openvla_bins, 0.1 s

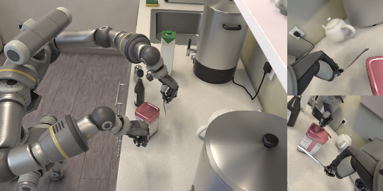R -11 151 953, 13 72 68, 91 -36 21, 0, tips 14 31 103, 18 39 105, 6 40 103, -11 38 102, -24 40 92. L 94 18 1120, -15 81 57, -99 -15 -4, 0, tips 13 -33 104, 18 -43 105, 3 -43 105, -10 -37 102, -23 -39 92. Camera 824, 4 -77 -64

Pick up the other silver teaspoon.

124 122 129 131 140 131 0 128 128 128 128 128 128 128 128 128 128 128 128 128 128 128 128 128 128 128 128 128 0 128 128 128 128 128 128 128 128 128 128 128 128 128 128 128
